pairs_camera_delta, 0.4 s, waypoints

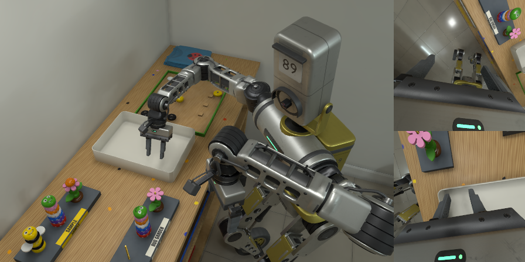R -159 88 1269, -10 90 41, -96 -20 20, 43. L 59 179 785, 0 73 69, -33 -65 69, 110. Base. Camera 1069, 1 -73 -69

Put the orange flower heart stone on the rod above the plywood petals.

R: position x=-3 y=-93 z=+121 rotation rx=+7.7 ry=-16.8 rz=-16.8 | base forward=+0 left=+0 turn_left=+0.0
